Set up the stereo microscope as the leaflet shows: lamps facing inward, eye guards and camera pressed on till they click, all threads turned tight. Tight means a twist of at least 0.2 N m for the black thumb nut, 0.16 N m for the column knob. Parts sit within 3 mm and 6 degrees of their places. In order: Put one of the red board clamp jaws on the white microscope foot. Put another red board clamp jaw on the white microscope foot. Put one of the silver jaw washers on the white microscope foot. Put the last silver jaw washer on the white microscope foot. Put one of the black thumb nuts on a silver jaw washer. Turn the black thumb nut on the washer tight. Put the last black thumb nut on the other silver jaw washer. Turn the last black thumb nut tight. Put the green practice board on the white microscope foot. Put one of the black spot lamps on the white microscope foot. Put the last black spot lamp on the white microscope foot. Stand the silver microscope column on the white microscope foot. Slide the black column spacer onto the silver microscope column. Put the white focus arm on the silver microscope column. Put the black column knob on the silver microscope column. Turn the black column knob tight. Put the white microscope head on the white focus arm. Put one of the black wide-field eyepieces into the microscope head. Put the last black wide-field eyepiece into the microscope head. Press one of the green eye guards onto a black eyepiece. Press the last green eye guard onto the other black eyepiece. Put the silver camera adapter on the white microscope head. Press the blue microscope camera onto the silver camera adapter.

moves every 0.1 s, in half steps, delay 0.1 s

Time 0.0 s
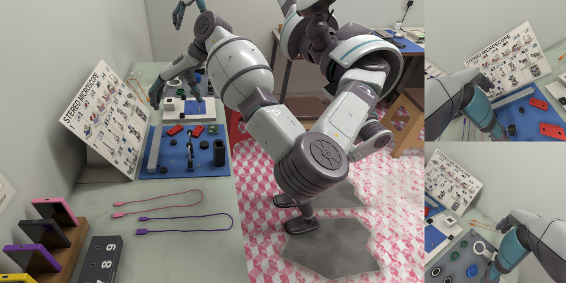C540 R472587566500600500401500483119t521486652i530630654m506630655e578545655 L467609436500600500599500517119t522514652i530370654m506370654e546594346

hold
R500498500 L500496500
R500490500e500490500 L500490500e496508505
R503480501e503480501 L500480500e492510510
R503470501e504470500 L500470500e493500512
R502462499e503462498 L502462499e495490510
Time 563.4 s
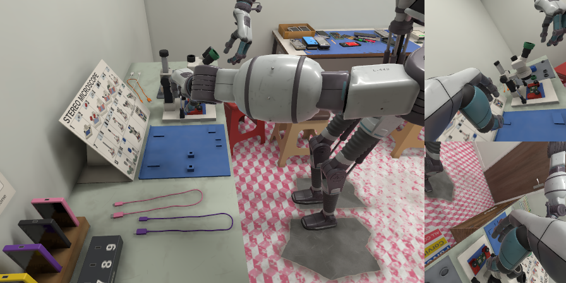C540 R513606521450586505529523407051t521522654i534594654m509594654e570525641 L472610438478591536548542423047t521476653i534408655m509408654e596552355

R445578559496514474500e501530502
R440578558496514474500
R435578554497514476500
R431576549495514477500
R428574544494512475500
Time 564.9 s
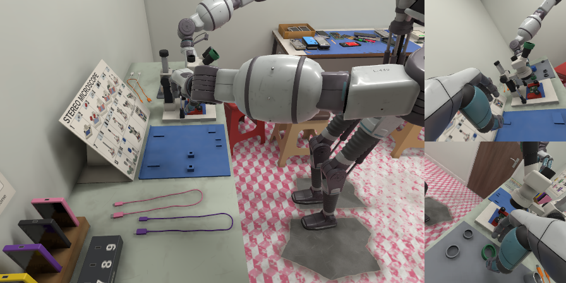C540 R472650545500600500511500401051t521522654i534594654m509594654e557557618 L472610437478591536548542423047t521476653i534408655m509408654e596553355

hold
R500520500e497504495
R500538500e497514488
R500546500
R497536499
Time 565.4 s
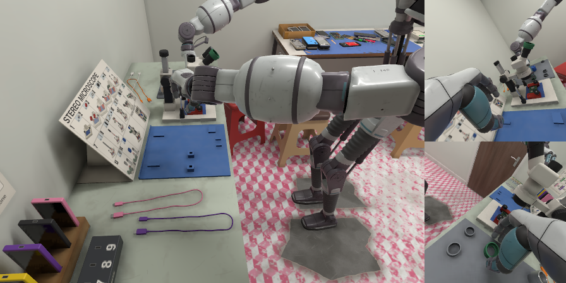C540 R472656545500600500511500401051t521522654i534594654m509594654e557560615 L472610437478591536548542423047t521476653i534408655m509408654e596553355

R499522498
hold
hold
R501500502
hold
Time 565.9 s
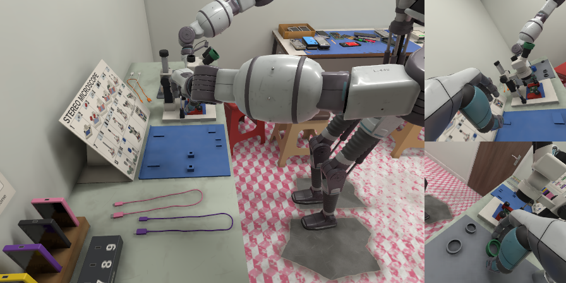C540 R472659545500600500511500401051t522522654i534594654m509594654e557561614 L472610437478591536548542423047t521476653i534408655m509408654e596553355

hold
Rt500504500i500497500m500497500
Rt500506500i500495500m500495500
Rm500495500
Rt500505499i500495500m500495500
Rt500505499i500496500m500495500
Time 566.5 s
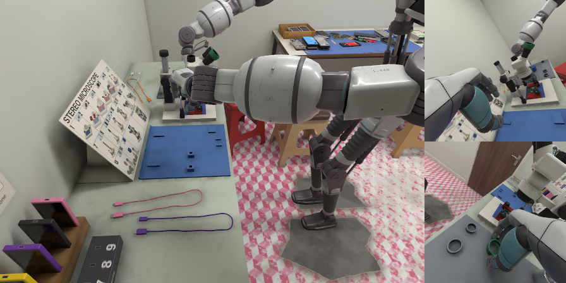C540 R471659545500600500511500401041t522527654i534589654m509589654e557561614 L472610437478591536548542423047t521476653i534408655m509408654e596553355

Rt499500500i500495500m500495500
Rt500505499i500498499m500498499
Rt501518496i499493498m500493497
Rt503531491i498488497m499489495
Rt503532490i498486496m499486495
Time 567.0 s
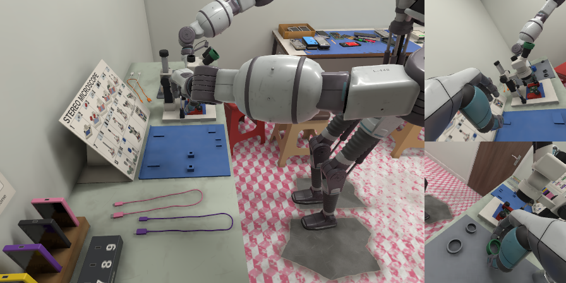C540 R471659545500600500511500401036t521530653i534586654m509586654e557561614 L472610437478591536548542423047t521476653i534408655m509408654e596553355

Rt503531490i498484496m499485495
hold
R500496500t503530491
R500488500
R511476498501496502500
R529464498506490506500
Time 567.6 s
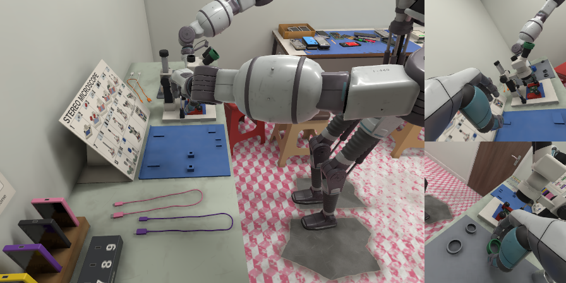C540 R472657545499600500511501401034t521531653i533586654m508586654e557560616 L472610437478591536548542423047t521476653i534408655m509408654e596553355

R550446497511484510500e515444550
R566428491514478515500e517428556
R574418486515474516500e518426555
R578420481515472516500e517432546
R575420476514472515500e515436535
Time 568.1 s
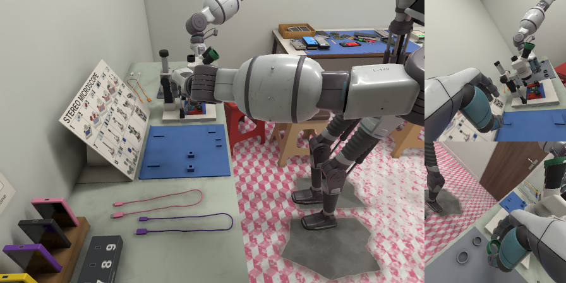C540 R484643544488599510526513404034t521531653i533586654m508586654e561546628 L472610437478591536548542423047t521476653i534408655m509408654e596553355

R572414471514470515500e513436527
R571416469512470516500e510442520
R569418463511470517500e509446513
R563416462512470519500e504446507
R560416457512470519500e499448498
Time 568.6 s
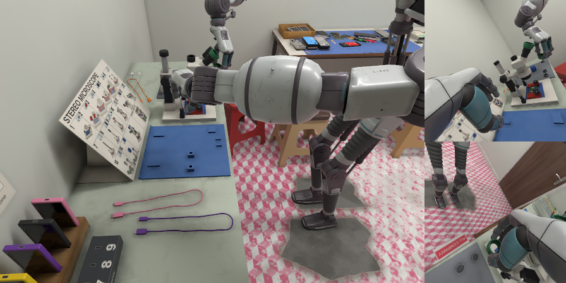C540 R503621537468593516546530416034t521531653i533586654m508586654e565530635 L472610437478591536548542423047t521476653i534408655m509408654e596553355

R555418453509470518500e495452492
R545414448507470519500e490450485
R526418443507470519500e481452474
R500424441507468519500e472458461
R472438449506470517500e474466460
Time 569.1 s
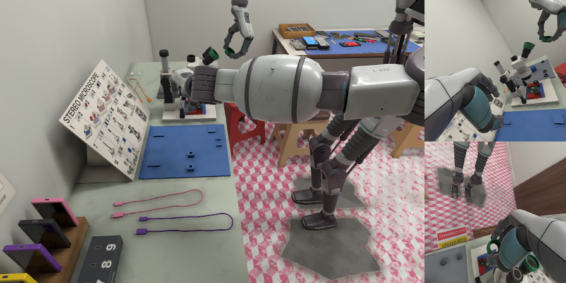C540 R515596522445583510561548437034t521531653i533586654m508586654e562515631 L472610438478591536548542423047t521476653i534408655m509408654e596553355

R450464463505474516500e477482465
R444488479501480513500e482496476
R452502492502486511500
R467500497501490509500
R480498499500494504500
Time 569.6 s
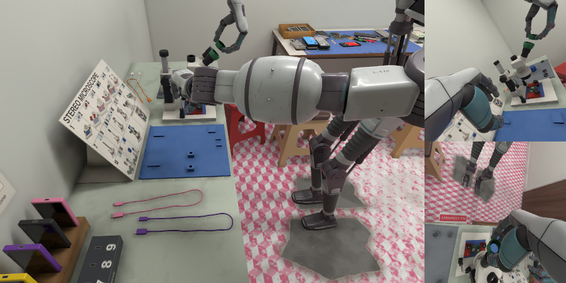C540 R502590515434575502565558451034t521531653i533586654m508586654e558513625 L472611437478591536549542423047t521476653i534408655m509408654e596553355

hold
R498502501
R498500501499500503500
hold
hold
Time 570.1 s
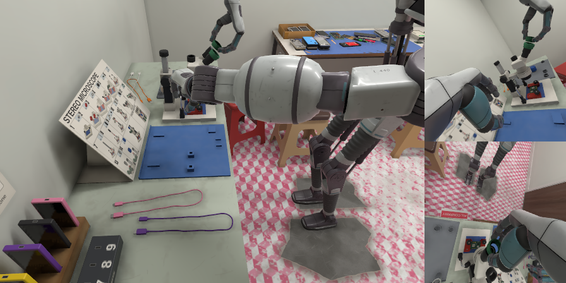C540 R501589514433574500565559452034t521531653i533586654m508586654e558513625 L472610437478591536548542423047t521476653i534408655m509408654e596553355

R497504499
R493506500502500499500
R491506501501500497500
R491506501
R491506501
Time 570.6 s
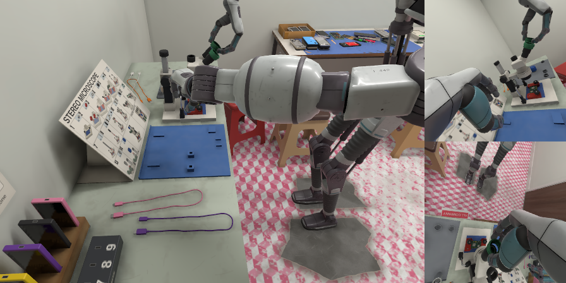C540 R499590514433575500566559452034t521531653i533586654m508586654e557514624 L472610437478591536548542423047t521476653i534408655m509408654e596553355

R493506500
R498504501
R501504502
R501506502501500502500
R501506502499500503500
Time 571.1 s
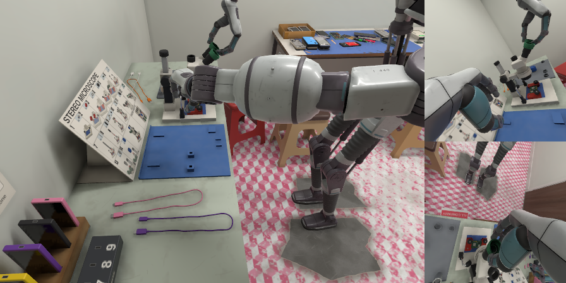C540 R498592515434575500566558452034t521531653i533586654m508586654e557515624 L472610437478591536548542423047t521476653i534408655m509408654e596553355

R501506502497498507500
R502506503498496511500
R499506503498496511500
R498504501498498508500
R496502498
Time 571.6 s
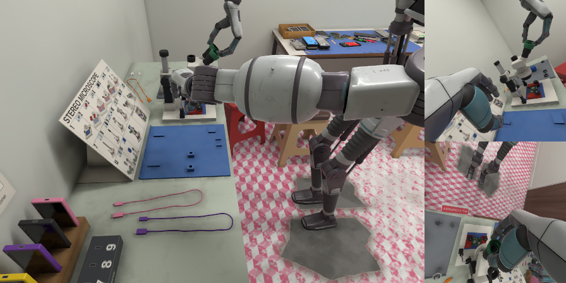C540 R498593515429570498562562453034t521531653i533586654m508586654e559516626 L472610437478591536548542423047t521476653i534408655m509408654e596553355

R494502499498500501500
R494502499
hold
hold
R493504500
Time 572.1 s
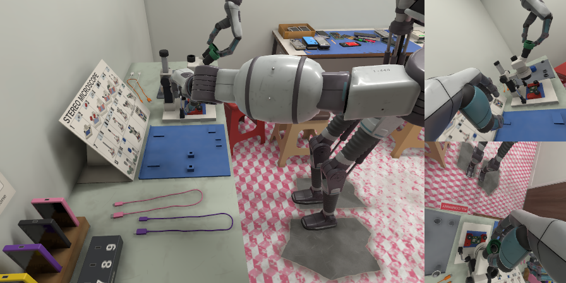C540 R498593515427569497561563452034t521531653i533586654m508586654e559516627 L472610437478591536548542423047t521476653i534408655m509408654e596553355

R490508499
R488510500
R486512500
R483514499499498498500e497500495
R481516500
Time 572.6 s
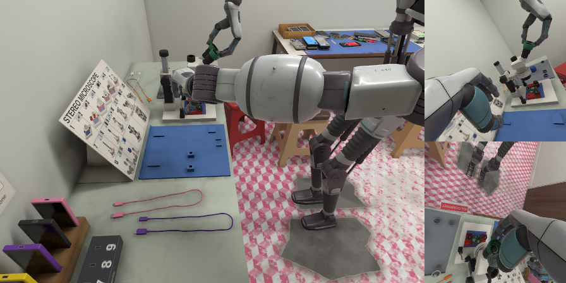C540 R497593515428569496562562452034t521531653i533586654m508585654e559516626 L472610438477591536548542423047t521476653i534408655m509408654e596553355

R481516500
hold
R488510500
R496502500
R503496501
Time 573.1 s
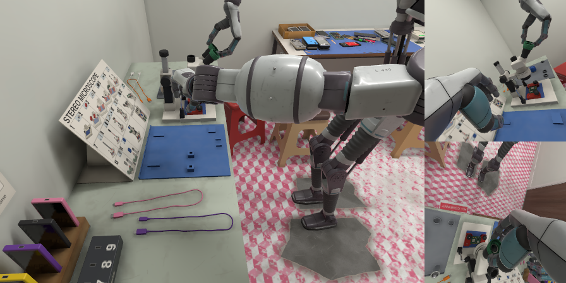C540 R497593515428569496562562452034t521531653i533585654m508585654e559516627 L472610437478591536548542423047t521476653i534408655m509408654e596553355

R507490500
R507490500
hold
hold
hold
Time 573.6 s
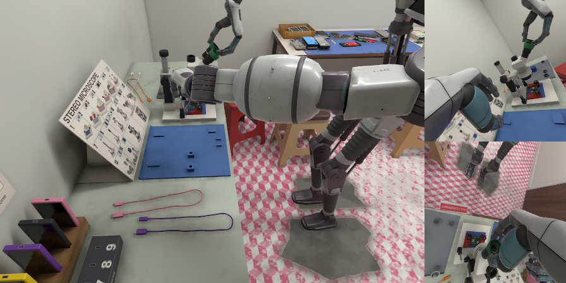C540 R499592515428569496562562452034t521531653i533586654m508586654e559515627 L472610437478591536548542423047t521476653i534408655m509408654e596553355

R500502500
Rt502524493i499488497m500489496
R496506500t501508498i500496499m500496499
R491510501497498499500t500499500i500501500m500501500
R491508501
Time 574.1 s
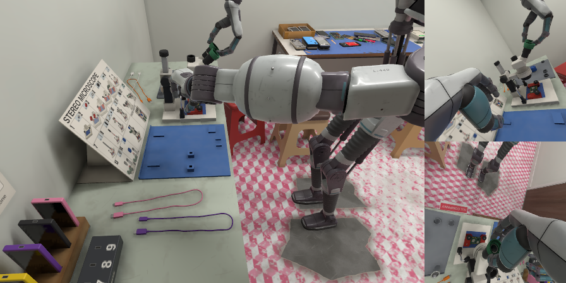C540 R498593515428569496562562452036t521530653i534586654m508586654e559516627 L472610437478591536548542423047t521476653i534408655m509408654e596553355

Ri499501500
Rt501500500m500501500
Rt500498500i500503500m500503500
Rt500492500i500507500m500507500
Rt500492500i500508500m501507500
Rt500495500i500504500m501503500
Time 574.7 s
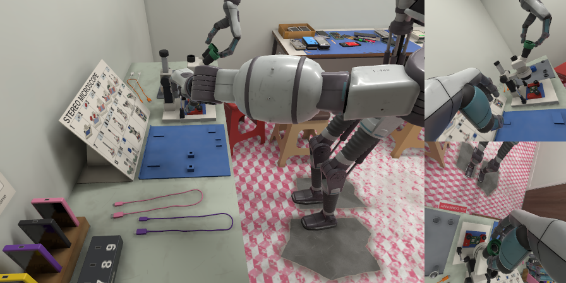C540 R497593515428569494563561452048t521524653i533593654m508593654e560517628 L472610437478591536548542423047t521476653i534408655m509408654e596553355

Rt500499500i500499500
R504498500i500498500
R514486500
R527474502503500501500
R534468502503502501500
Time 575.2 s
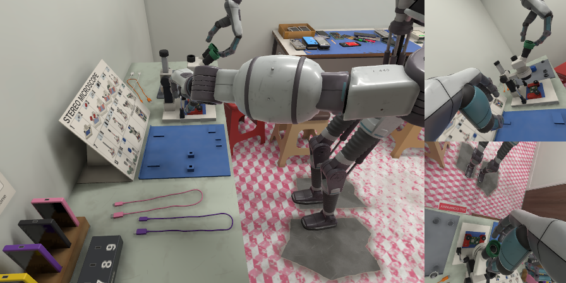C540 R500590515428569495563562452052t521522653i533594654m509594654e560515629 L472610437478591536548542423047t521476653i534408655m509408654e596553355

R533472500
R521484499
Re502490499
hold
hold
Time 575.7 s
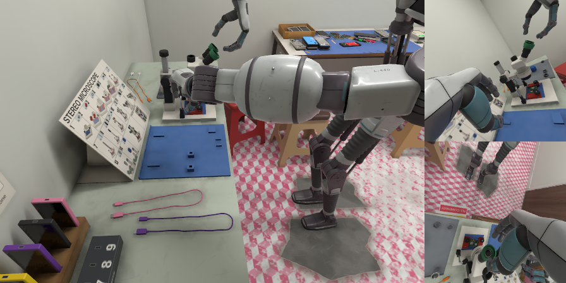C540 R504586515428569496562562452052t521522653i533594654m509594654e562512630 L472610437478591536548542423047t521476653i534408655m509408654e596552355

R497484499500508496500t501501500i500499500m500499500
R493464500498518494500t501504500i500496500m500495500
R479448504499528491500t500504500
R463448509497534488500t500504500i500496500
R446460516496536486500t500501500i500499500e492480484
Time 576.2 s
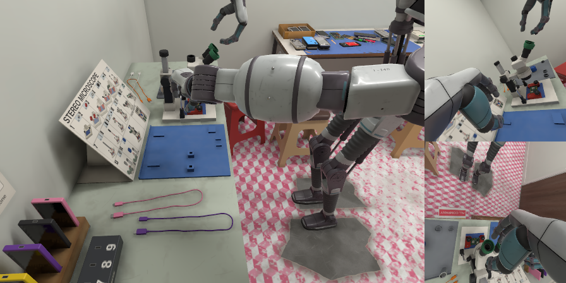C540 R502579516432573506557558443045t521525653i533590654m509590654e561509628 L472610437478591536548542423047t521476653i534408655m509408654e596552355

R433478521496534486500t501509499i500496500m500496499e489488483
R427494523495534489500t500501500i500499500m500499500e485500481
R428504525495536489500t500504500i500498500m500498500e485506481
R431512525494536490500t499497501i500502500m500502501e485510481
R430518524494536490500e485514481
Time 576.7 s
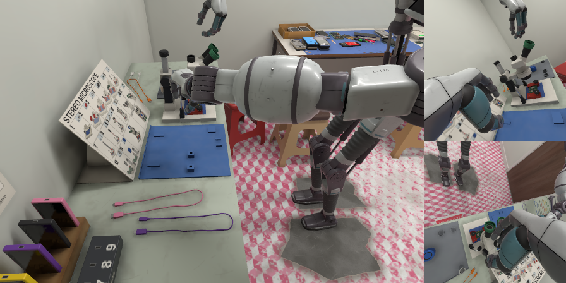C540 R485576523446581522542549423037t522530653i533587654m509587654e558508623 L472610437478591536549542423047t521476653i534408655m509408654e596553355

R432530524492534488500e484522479
R432532524491534489500t500499500e485522481
R434534523490534492500
R437542524492536491500
R439544523490536492500
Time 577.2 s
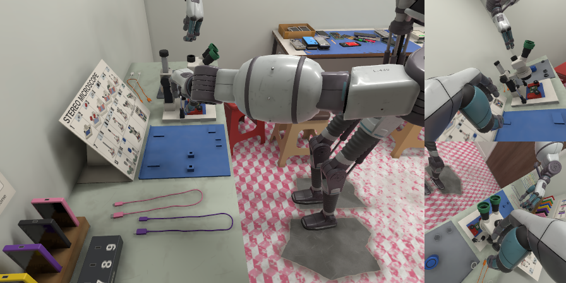C540 R468584530464588530520539410041t521527653i533589654m509589655e553513617 L472610437478591536549542423047t521476653i534408655m509408654e596553355

R440544522488534493500
R441550523488534493500e488530481
R443552522488534493500e487530480
R446554520487534494500e490536480
R449560521487534494500e492542484
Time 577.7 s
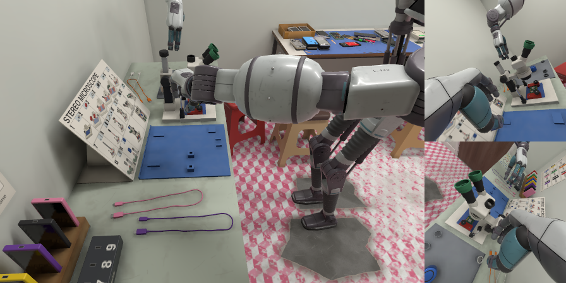C540 R453596536482594529492528404041t521527653i533589654m509589655e549521611 L472610437478591536548542423047t521476653i534408655m509408654e596553355

R451558520486534497500e492540484
R455566519486534497500e495544484
R457566518485534498500e497544488
R460568516485534498500
R465576515486534500500
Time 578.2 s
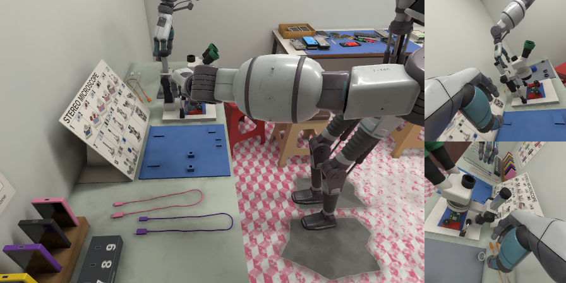C540 R440615541497598519460516410041t521527653i533589654m509589655e547535605 L472610437478591536549542423047t521476653i534408655m509408654e596553355

R469576515485534502500
R474576514485534502500
R480578513485534502500e506544498
R485570507485530502500e507536500
R492560503488524503500
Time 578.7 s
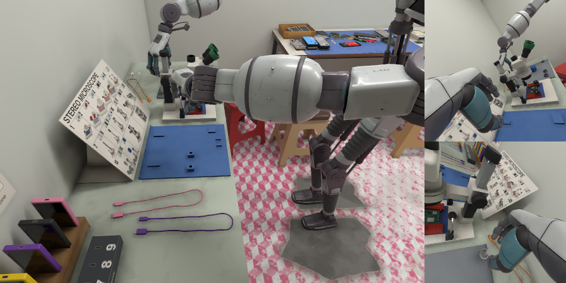C540 R434633544501600507436506423041t521527653i533589654m509589655e547546603 L472610437478591536548542423047t521476653i534408655m509408654e596553355

R497548502490518504500
R500536500495514503500
R500520500497510502500
R500512500
R501506502498502501500
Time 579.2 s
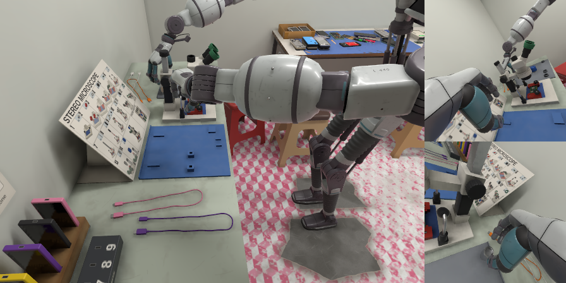C540 R433643544500600500426500433041t521527653i533589654m509589655e549552604 L472610437478591536548542423047t521476653i534408655m509408654e596552355

hold
hold
hold
R500516500
R500530500
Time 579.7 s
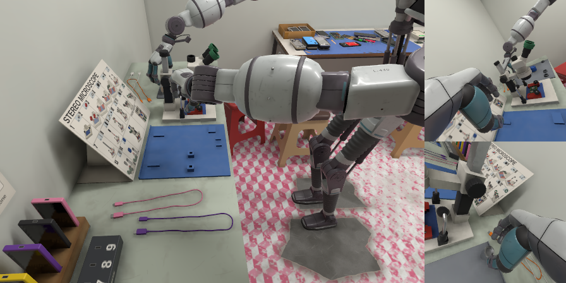C540 R433644544499600500426499433041t521527653i533589654m509589655e549553604 L472610437478591536548542423047t521476653i534408655m509408654e596553355

R500536500
R499530498
R500528500
R503530501
R500518500
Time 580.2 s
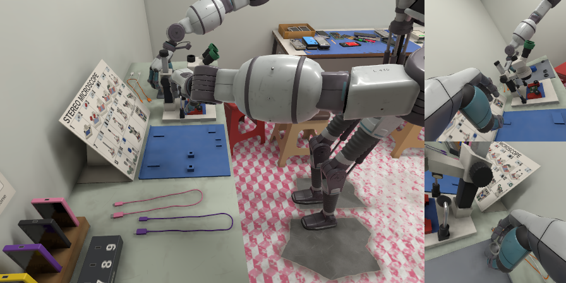C540 R433652544500600500426500433041t521527653i533589654m509589655e549558601 L472610437478591536548542423047t521476653i534408655m509408654e596552355

hold
R500500500
hold
hold
hold
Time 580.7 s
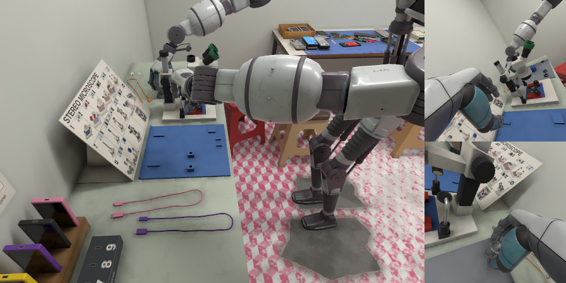C540 R433653544499600500426499433041t521527653i533589654m509589655e550560600 L472610437478591536548542423047t521476653i534408655m509408654e596553355

Rt500504500i500497500m500496500
Rt500505500i500496500m500495500
Rt500505500i500496500m500495500
Rt500504500i500496500m500495500
Rt500504500i500496500m500495500
Rt500504500i500496500m500495500
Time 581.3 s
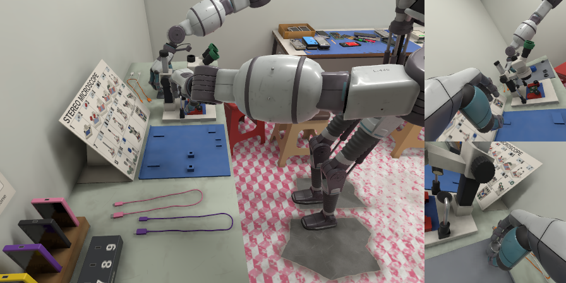C540 R433653544500600500426499433030t521533653i533584654m509582655e550560600 L472610437478591536548542423047t521476653i534408655m509408654e596553355

Rt500499500i500496500m500499500
Rt500502499i500501500m500499499
Rt501509498i500498499m500496498
Rt501517496i499495498m500493497
Rt501520495i499491498m499490497
